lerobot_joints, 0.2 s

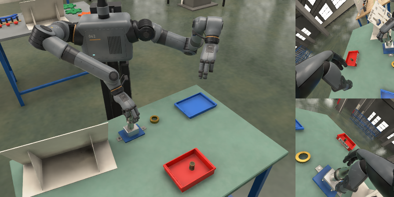R joints 107 32 -107 102 -116 37 -108, 458 113 132, 0 0 -100, 77 64 0, 70, tips 16 3 124, 27 90 125, 6 90 125, -13 40 66. L joints -7 62 45 121 85 -98 -7, 423 478 344, 1 1 -100, -94 34 -1, 44, tips 17 -16 124, 26 -77 125, 6 -77 124, -13 -40 67. Torso joints 701. Base. Camera 1374 169 960, -78 3 -62, 6 100 -3
{"right_j1.pos": 107.2, "right_j2.pos": 32.0, "right_j3.pos": -106.9, "right_j4.pos": 102.0, "right_j5.pos": -116.0, "right_j6.pos": 36.8, "right_j7.pos": -107.7, "right_grip.pos": 73, "right_thumb_x.pos": 16.2, "right_thumb_y.pos": 3.1, "right_thumb_z.pos": 123.7, "right_index_x.pos": 27.5, "right_index_y.pos": 89.8, "right_index_z.pos": 124.5, "right_middle_x.pos": 5.6, "right_middle_y.pos": 90.0, "right_middle_z.pos": 124.6, "right_ring_x.pos": -13.1, "right_ring_y.pos": 40.2, "right_ring_z.pos": 66.3, "left_j1.pos": -6.8, "left_j2.pos": 61.8, "left_j3.pos": 45.0, "left_j4.pos": 120.9, "left_j5.pos": 84.5, "left_j6.pos": -97.6, "left_j7.pos": -6.6, "left_grip.pos": 46, "left_thumb_x.pos": 17.1, "left_thumb_y.pos": -15.9, "left_thumb_z.pos": 123.8, "left_index_x.pos": 26.3, "left_index_y.pos": -76.7, "left_index_z.pos": 124.6, "left_middle_x.pos": 5.6, "left_middle_y.pos": -76.9, "left_middle_z.pos": 124.3, "left_ring_x.pos": -13.1, "left_ring_y.pos": -40.4, "left_ring_z.pos": 66.5, "t1.pos": 701.0, "forward.pos": 0.0, "left.pos": 0.0, "turn_left.pos": 0.0}

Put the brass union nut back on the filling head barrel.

{"right_j1.pos": 108.4, "right_j2.pos": 33.0, "right_j3.pos": -106.5, "right_j4.pos": 102.7, "right_j5.pos": -114.0, "right_j6.pos": 37.0, "right_j7.pos": -109.1, "right_grip.pos": 73, "right_thumb_x.pos": 16.3, "right_thumb_y.pos": 2.6, "right_thumb_z.pos": 123.7, "right_index_x.pos": 27.3, "right_index_y.pos": 90.0, "right_index_z.pos": 124.5, "right_middle_x.pos": 5.6, "right_middle_y.pos": 90.3, "right_middle_z.pos": 124.6, "right_ring_x.pos": -13.2, "right_ring_y.pos": 40.2, "right_ring_z.pos": 66.4, "left_j1.pos": -6.8, "left_j2.pos": 61.8, "left_j3.pos": 45.1, "left_j4.pos": 120.9, "left_j5.pos": 84.5, "left_j6.pos": -97.7, "left_j7.pos": -6.6, "left_grip.pos": 46, "left_thumb_x.pos": 16.7, "left_thumb_y.pos": -15.7, "left_thumb_z.pos": 123.4, "left_index_x.pos": 26.0, "left_index_y.pos": -76.2, "left_index_z.pos": 124.5, "left_middle_x.pos": 5.6, "left_middle_y.pos": -76.6, "left_middle_z.pos": 124.2, "left_ring_x.pos": -13.3, "left_ring_y.pos": -40.3, "left_ring_z.pos": 66.2, "t1.pos": 701.1, "forward.pos": 0.0, "left.pos": 0.0, "turn_left.pos": 0.0}
